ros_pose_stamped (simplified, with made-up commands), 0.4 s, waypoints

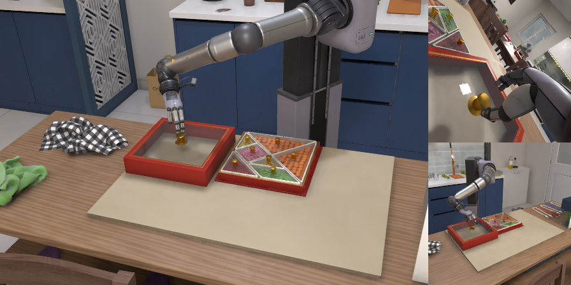R -48 -644 118, 25 -12 -96, 86 -43 27, 46, tips 12 9 105, 20 69 106, 5 68 106, -8 34 55. Base. Camera 1122 -1307 852, -71 48 -51, 59 81 -6
pose: {position: {x: -0.0475, y: -0.6437, z: 0.1180}, orientation: {x: 0.843, y: 0.519, z: 0.075, w: 0.116}}
gripper: {position: 0.0465}
thumb: {thumb_x: 0.0125, thumb_y: 0.0095, thumb_z: 0.1046}
index: {index_x: 0.0197, index_y: 0.0692, index_z: 0.1056}
middle: {middle_x: 0.0055, middle_y: 0.0679, middle_z: 0.1057}
ring: {ring_x: -0.0082, ring_y: 0.0338, ring_z: 0.0554}
base: {forward: 0.0000, left: 0.0000, turn_left: 0.000}

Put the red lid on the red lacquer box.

pose: {position: {x: -0.0472, y: -0.6442, z: 0.0861}, orientation: {x: 0.851, y: 0.524, z: 0.021, w: 0.034}}
gripper: {position: 0.0339}
thumb: {thumb_x: 0.0125, thumb_y: 0.0154, thumb_z: 0.1046}
index: {index_x: 0.0196, index_y: 0.0622, index_z: 0.1056}
middle: {middle_x: 0.0055, middle_y: 0.0590, middle_z: 0.1057}
ring: {ring_x: -0.0082, ring_y: 0.0342, ring_z: 0.0553}
base: {forward: 0.0000, left: -0.0001, turn_left: 0.000}
